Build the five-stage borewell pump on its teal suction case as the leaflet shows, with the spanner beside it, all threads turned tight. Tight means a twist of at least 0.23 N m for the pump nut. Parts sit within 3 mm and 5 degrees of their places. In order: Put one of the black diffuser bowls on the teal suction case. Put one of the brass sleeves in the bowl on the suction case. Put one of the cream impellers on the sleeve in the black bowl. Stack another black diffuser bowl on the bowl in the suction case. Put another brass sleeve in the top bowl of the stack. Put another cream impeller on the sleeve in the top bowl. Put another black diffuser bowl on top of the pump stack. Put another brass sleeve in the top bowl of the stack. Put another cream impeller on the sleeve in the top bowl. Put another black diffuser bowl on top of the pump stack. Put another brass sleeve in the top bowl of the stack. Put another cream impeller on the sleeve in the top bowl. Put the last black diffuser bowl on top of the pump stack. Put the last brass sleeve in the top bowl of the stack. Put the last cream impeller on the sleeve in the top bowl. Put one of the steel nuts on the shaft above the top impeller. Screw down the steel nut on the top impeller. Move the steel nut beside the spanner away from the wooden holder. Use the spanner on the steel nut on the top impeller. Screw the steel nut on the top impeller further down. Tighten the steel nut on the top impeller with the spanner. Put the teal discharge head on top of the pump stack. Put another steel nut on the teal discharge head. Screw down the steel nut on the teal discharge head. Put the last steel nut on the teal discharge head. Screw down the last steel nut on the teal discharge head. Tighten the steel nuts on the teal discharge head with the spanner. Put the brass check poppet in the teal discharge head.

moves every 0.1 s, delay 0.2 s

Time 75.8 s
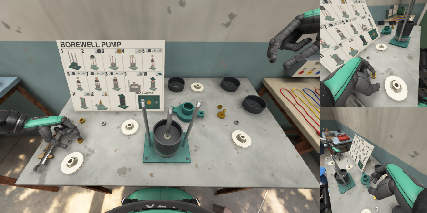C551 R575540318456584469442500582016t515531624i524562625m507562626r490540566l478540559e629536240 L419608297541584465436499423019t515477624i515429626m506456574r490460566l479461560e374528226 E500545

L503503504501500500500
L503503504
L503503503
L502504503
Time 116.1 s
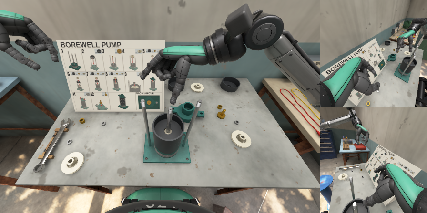C551 R501555310453583471427481566067t515491624i517603624m506543580r490540566l479539559e608560273 L430540318544584469442500418016t515475624i516431626m506457574r490460566l478460559e374532240 E500545

hold
R500500500t500501500i499495501
R505503503t500506502i499486502
R514508507499499500500t500511501i500484501
R526514512498497500500t500515501i500486501
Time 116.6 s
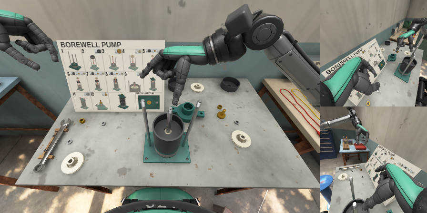C551 R501555310453583471427481566071t515488623i515604624m506544575r490540566l479539559e608560273 L430540318544584469442500418016t515475624i516431626m506457574r490460566l478460559e374532240 E500545

R536520517498495499500i500488500
R542525522497494499500t500510500i500488500
R543527524496493499500t500511500i500489500
R543528525497493498500t500511500
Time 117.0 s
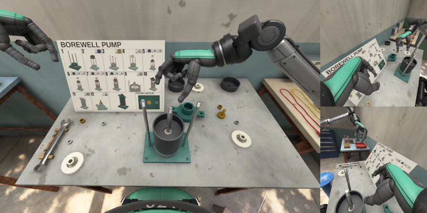C551 R512562315455583467424483563044t515504625i515583626m506544575r490540566l479539559e612562267 L430540318544584469442500418016t515475624i516431626m506457574r490460566l478460559e374532240 E500545

R542528526498494497500t500510500i500495500
R541528528500494496500t500509500i500496500
R539529530501494496500t501506499i501489498m500500499
R537530531502494495500t500499500i500498500m500500499
